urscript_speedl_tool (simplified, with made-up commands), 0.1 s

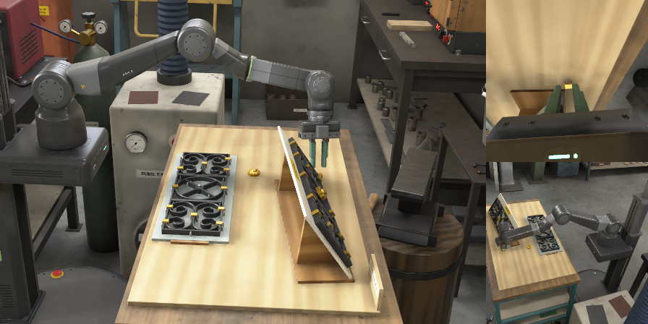R 236 803 1636, 3 97 -25, 99 1 14, 20. Base. Camera 858, 1 44 90, 100 -3 0

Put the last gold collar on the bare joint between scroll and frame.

speedl(in_tool([-0.001, -0.003, 0.018, 0.00, 0.00, 0.00]), a=5)
rq_move(208)
set_base([0.000, 0.000, 0.00])
